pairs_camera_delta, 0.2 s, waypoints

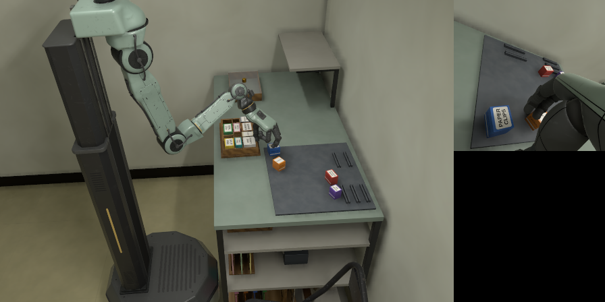R 173 -46 1810, 5 78 62, 86 28 -43, 63, tips 19 15 149, 31 97 150, 9 97 150, -14 48 79. Base. Camera 1178, -5 -79 -61

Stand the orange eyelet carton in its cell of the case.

position x=+31 y=+27 z=-38 rotation rx=+0.2 ry=+11.1 rz=+8.6 grip=+1 thumb thumb_x=+0 thumb_y=-1 thumb_z=+0 index index_x=+0 index_y=+0 index_z=+0 middle middle_x=+0 middle_y=+0 middle_z=+0 ring ring_x=+0 ring_y=+0 ring_z=+0 | base forward=+0 left=+0 turn_left=+0.0
